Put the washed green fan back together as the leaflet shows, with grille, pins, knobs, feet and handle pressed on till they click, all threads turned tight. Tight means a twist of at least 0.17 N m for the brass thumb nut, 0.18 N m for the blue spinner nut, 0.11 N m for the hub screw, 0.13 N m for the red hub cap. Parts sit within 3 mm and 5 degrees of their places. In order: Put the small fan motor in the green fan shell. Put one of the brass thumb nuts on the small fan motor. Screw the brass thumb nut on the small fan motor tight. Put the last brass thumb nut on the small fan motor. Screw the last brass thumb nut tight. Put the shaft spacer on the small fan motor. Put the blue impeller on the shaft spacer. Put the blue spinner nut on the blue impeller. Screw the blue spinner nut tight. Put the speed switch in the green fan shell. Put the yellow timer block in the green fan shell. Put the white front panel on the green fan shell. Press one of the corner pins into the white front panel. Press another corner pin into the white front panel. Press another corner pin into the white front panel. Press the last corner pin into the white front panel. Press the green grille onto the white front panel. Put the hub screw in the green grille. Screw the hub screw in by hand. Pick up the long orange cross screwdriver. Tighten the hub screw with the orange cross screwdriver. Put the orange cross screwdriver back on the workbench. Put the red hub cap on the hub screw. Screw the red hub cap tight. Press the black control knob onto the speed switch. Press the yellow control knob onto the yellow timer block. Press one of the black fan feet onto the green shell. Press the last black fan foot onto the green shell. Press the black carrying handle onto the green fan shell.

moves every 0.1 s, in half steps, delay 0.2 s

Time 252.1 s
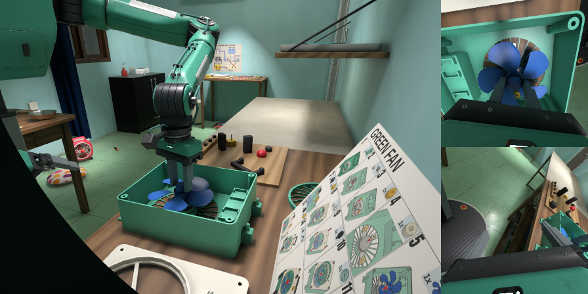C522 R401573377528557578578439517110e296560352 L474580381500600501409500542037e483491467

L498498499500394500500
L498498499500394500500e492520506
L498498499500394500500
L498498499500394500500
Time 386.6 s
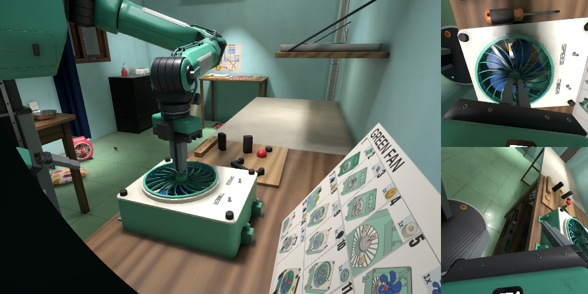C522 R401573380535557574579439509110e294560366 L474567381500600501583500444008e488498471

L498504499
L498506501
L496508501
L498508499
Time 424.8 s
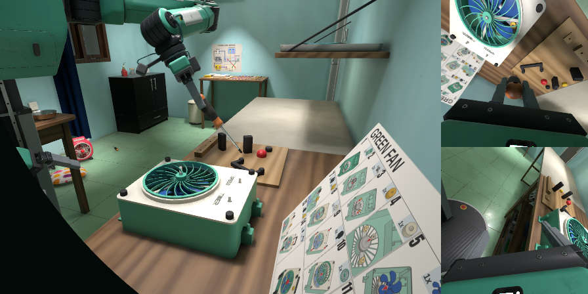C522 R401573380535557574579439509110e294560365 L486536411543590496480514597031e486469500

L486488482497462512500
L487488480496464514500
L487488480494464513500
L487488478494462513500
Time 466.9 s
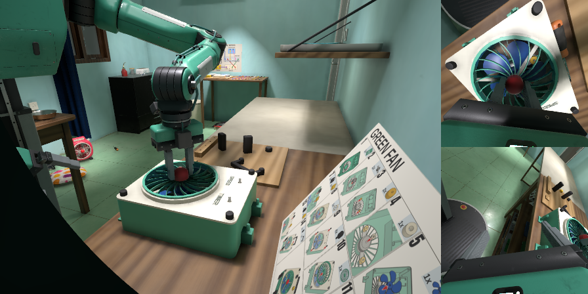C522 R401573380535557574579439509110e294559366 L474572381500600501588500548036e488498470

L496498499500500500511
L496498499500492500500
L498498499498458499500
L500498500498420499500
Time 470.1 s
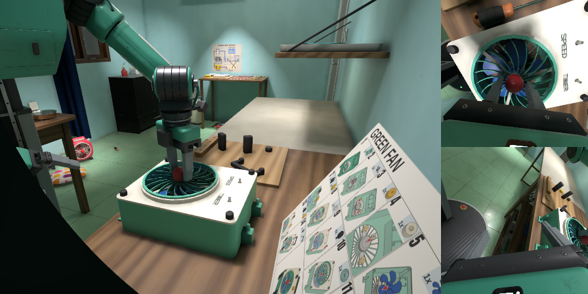C522 R401573380535557574579439509110e294559366 L474571381499600500587501450047e462538470

hold
L498498499501500498460
L498498499501500498460
L498498501500502500460
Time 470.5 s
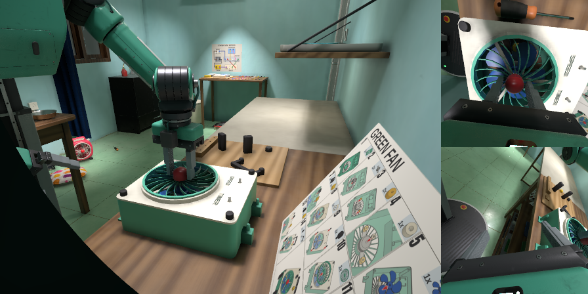C522 R401573380535557574579439509110e294559366 L474571381500600500591501459047e461539469

L498498501500502500490
L498498501500500500490
L498498499500500500490
hold
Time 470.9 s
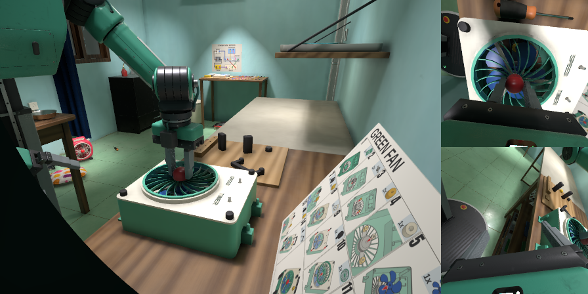C522 R401573380535557574579439509110e294559366 L474571381500600500591500459037e461539469

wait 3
L498498499500536500500
L498498499500572500500
L500498500500588500500e536464512
L498498499500588500500
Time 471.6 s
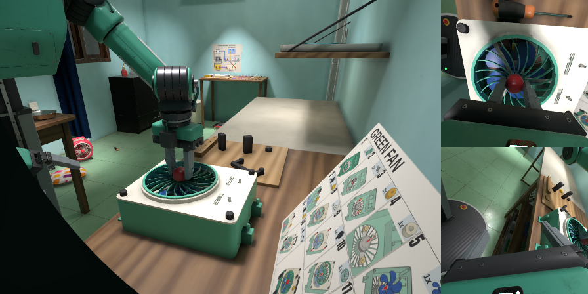C522 R401573380535557574579439509110e294559366 L474571381500600501582500443037e463536470

L498498499500588500500
L498498499500588500500
L498498499500588500500
L498498499500584500500
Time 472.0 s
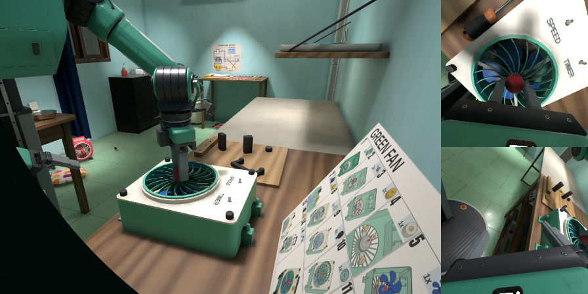C522 R401573380535557574579439509110e294559366 L474571381500600501531501405037e470529472

L498498499499566498500e520474503
L498498499498546499500
L498498499500536500500
L498498499500532500500
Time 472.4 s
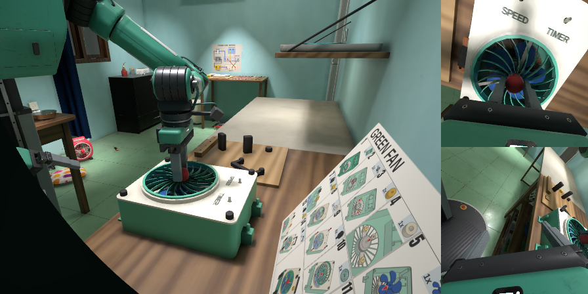C522 R401573380535557574579439509110e294559366 L474571381500600500477500403037e474524473

L498498499500532500500
L498498499500534500500
L498498499500534500500
L498498499500534500500
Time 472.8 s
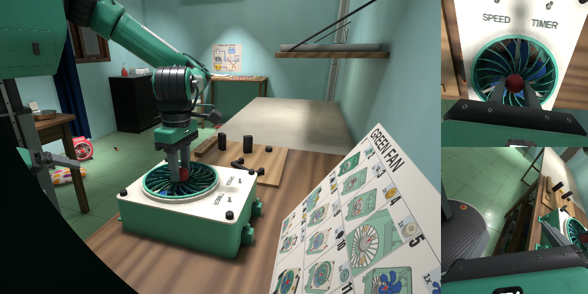C522 R401573380535557574579439509110e294559366 L474571381500600500454500411037e475522473

L498498499500532500500
L498498499498532499500
L498498499498534499500
L498498499500534500500
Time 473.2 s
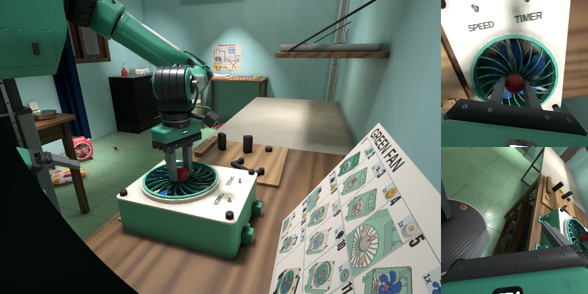C522 R401573380535557574579439509110e294559366 L474572381500600500431500427037e477520473

L498498499500534500500
L499498498500532500500
L498498499500492500500
hold
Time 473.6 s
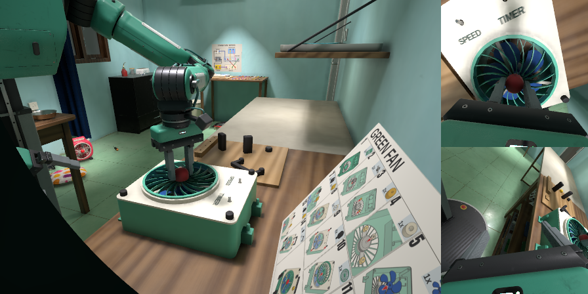C522 R401573380535557574579439509110e294559366 L474572381500600500417500444037e478518473

hold
hold
hold
L498498499500504500500
L498498499500512500500
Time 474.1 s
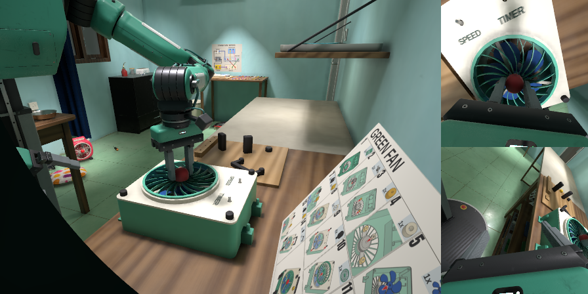C522 R401573380535557574579439509110e294559366 L474572381500600500421500439037e477519473

L498498499500516500500
L498498499500516500500
L498498499500510500500
hold
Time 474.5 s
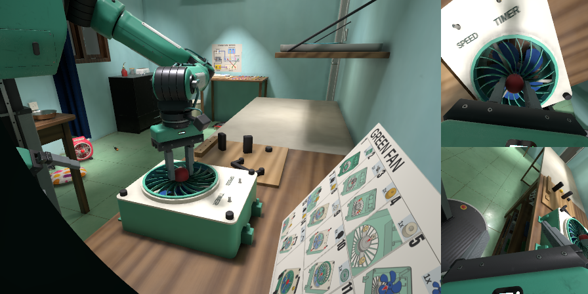C522 R401573380535557574579439509110e294559366 L474572381500600500415500447037e478519473

hold
L498498499500502500510
hold
hold
hold
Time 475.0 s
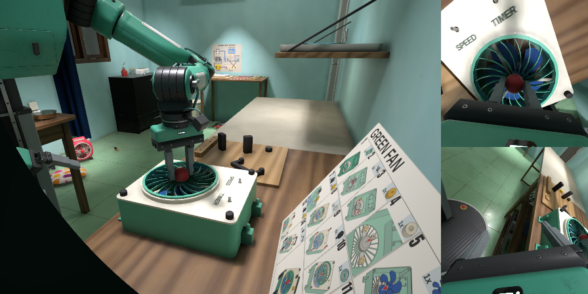C522 R401573380535557574579439509110e294559366 L474572381500600500415500448046e478518473

L498488501
L498468501
L507448512
L522436533500498500500
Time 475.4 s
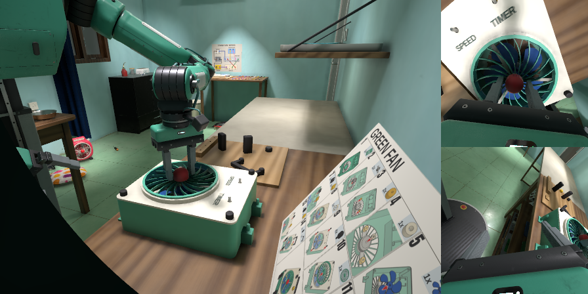C522 R401573380535557574579439509110e294559366 L474569381500600500414500448047e478517473

L541452556499494498497
L555486575499488498500
L560514584499482498500
L566524586499480498500
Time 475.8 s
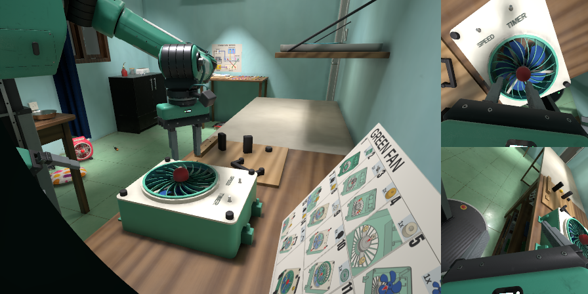C522 R401573380535557575579439509110e294559366 L481560389501600499416501446044e479511484

L566526586499480496500e483468578
L564526585499480496500
L564526585499480496500
L564526585499480496500
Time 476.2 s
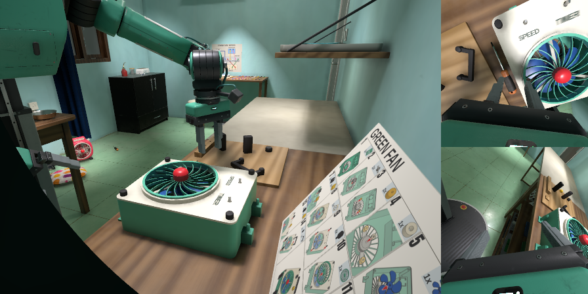C522 R401573380535557574579439509110e294559366 L495565408503600499425502434044e476505501

L564524585497480495500
L564524585499480496500
L564524585499480496500
L564524585499480496500
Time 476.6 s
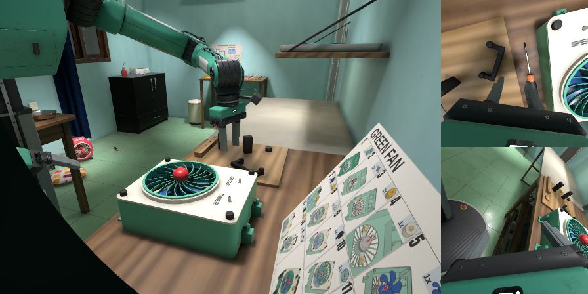C522 R401573380535557574579439509110e294559365 L509571426506600498435502424044e471499513

L564526585499480496500
L564526585500482494500
L566524586500482494500e493482517
L564524585501480496500
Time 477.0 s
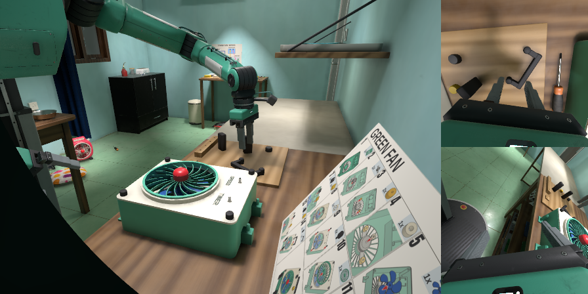C522 R401573380535557574579439509110e294559365 L523577445509600499447503415044e468495519

L564522585501480496500
L562524585499480496500
L554526577499482496500
L541526556501486496500
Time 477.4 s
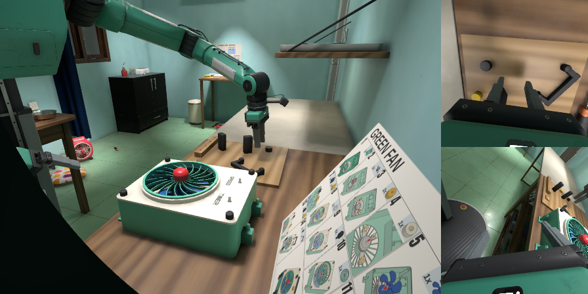C522 R401573380535557574579439509110e294559365 L538583463512599500460505408044e467494521

L526520534501492496500
L510508515
L501500504
hold
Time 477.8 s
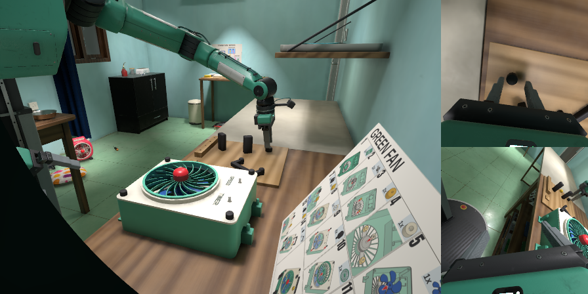C522 R401573380535557574579439509110e293559365 L546588474514599501468505405044e467496520

hold
L496506501500502515500
L494514500499502529500
L497522497498502522500
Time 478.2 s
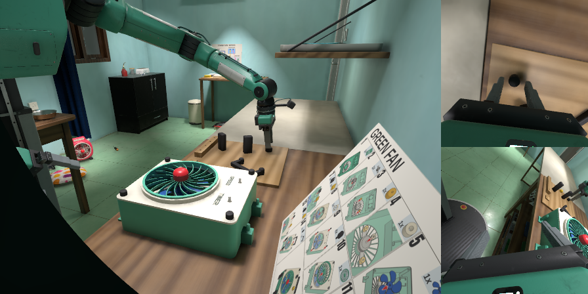C522 R401573380535557574579439509110e293559365 L546589475507600501467503406044e467497519

L498524499
L498514501
hold
hold
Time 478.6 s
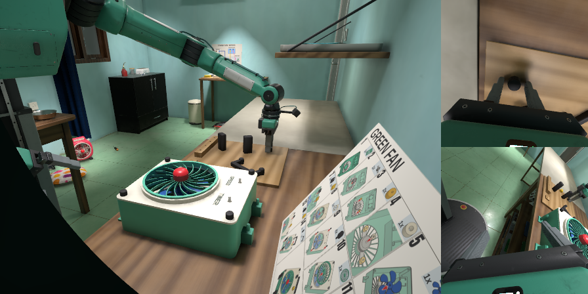C522 R401573380535557574579439509110e294559365 L546594475500600500467500406044e470501514

L498498499500500500460
L498498499500500500460
L498496499500500500467
hold
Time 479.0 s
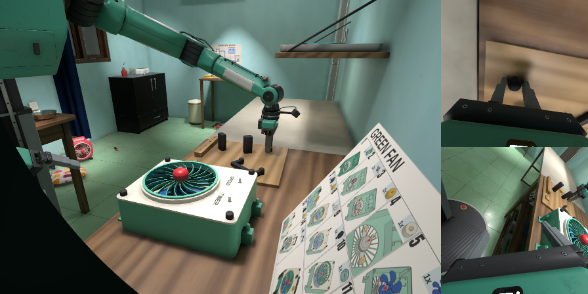C522 R401573380535557574579439509110e293559365 L546594475500600500467500406027e470501513

hold
hold
hold
L498498499
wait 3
L494482492
L489468478
L482460452
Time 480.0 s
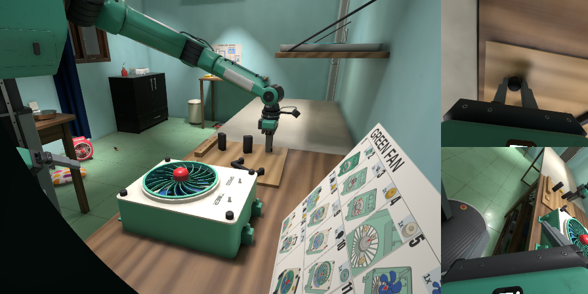C522 R401573380535557574579439509110e293559365 L546594475500600500467500406027e470501514

L472460426
L467460413
L466462410e513498483
L465464408
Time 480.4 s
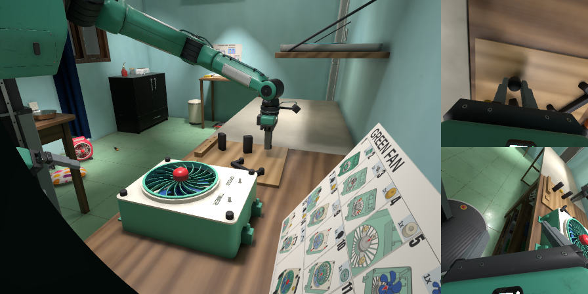C522 R401573380535557574579439509110e293559365 L542586463500600501467501406026e470500514

L463466407
L461470405
L461474405
L461478405
